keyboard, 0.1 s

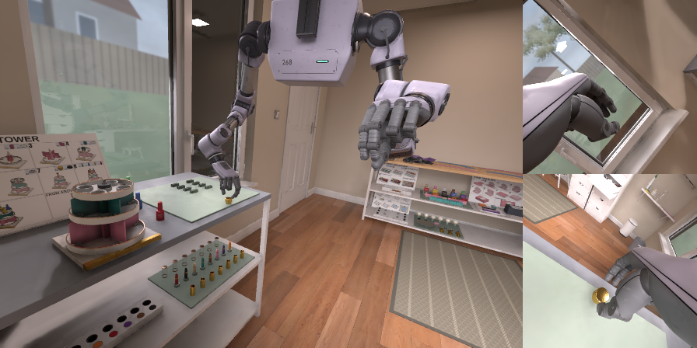R -111 335 971, 0 100 0, 84 0 -54, 42, tips 15 19 124, 23 75 125, 5 75 125, -11 40 66, -27 38 59. L 187 55 388, -33 82 -47, 69 54 48, 15, tips 15 -32 124, 22 -62 125, 5 -62 125, -11 -40 66, -27 -38 60. Base. Camera 390, 2 24 97, 100 -8 0

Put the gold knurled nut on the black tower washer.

R> f6 x1
